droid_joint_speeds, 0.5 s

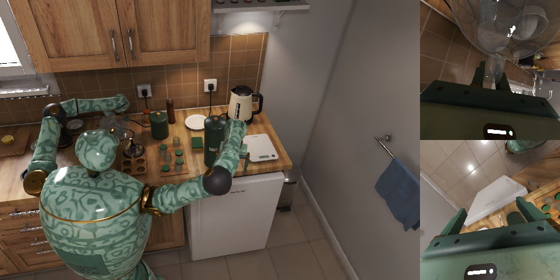R joints 28 136 -20 107 163 -100 29, 320 -497 256, 0 0 -100, 0 100 0, 110. L joints 128 15 -117 80 -145 119 72, 629 208 226, 44 61 -66, -82 57 -2, 22. Torso joints 297. Base. Camera -591 -523 1215, 74 10 -67, 16 -99 2

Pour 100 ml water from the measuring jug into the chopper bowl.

[0.00, 0.00, 0.00, 0.00, 0.00, 0.00, 0.00, 0.00, 0.02, -0.02, -0.02, 0.02, -0.02, 0.02, 0.02, 1.00, 0.000, 0.000, 0.000, 0.000]
